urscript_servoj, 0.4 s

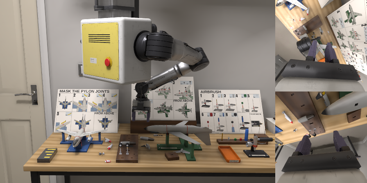R joints 81 -6 -127 117 -103 62 -90, 203 35 183, -18 -12 -98, 58 -81 0, 68. L joints 122 30 -107 138 113 -85 15, 300 128 496, -2 26 -97, 100 10 0, 27. Torso joints 692. Base. Camera -791 -967 643, 68 70 -21, 72 -69 0
servoj([1.4100, -0.0964, -2.2221, 2.0361, -1.7954, 1.0861, -1.5783]) # right
rq_move(71) # right
servoj([2.1298, 0.5188, -1.8597, 2.4081, 1.9808, -1.4809, 0.2695]) # left
rq_move(183) # left
set_torso([0.692])
set_base([0.000, 0.000, 0.0000])

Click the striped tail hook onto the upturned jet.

servoj([1.4238, -0.0779, -2.2022, 1.7667, -1.7371, 1.0366, -1.8758]) # right
servoj([2.1603, 0.5267, -1.8368, 2.3921, 2.0310, -1.5033, 0.2461]) # left
